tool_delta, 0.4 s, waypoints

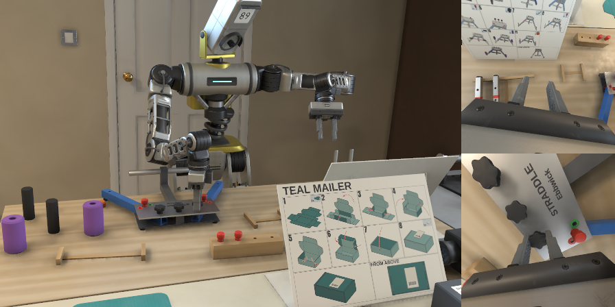R -83 608 1473, 0 100 0, 6 0 100, 30. L 345 417 1649, 3 81 -59, -100 1 -5, 36. Base. Camera 670, 1 28 96, 100 -4 0

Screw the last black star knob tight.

R499500499500500500514 L500500500 B500500500
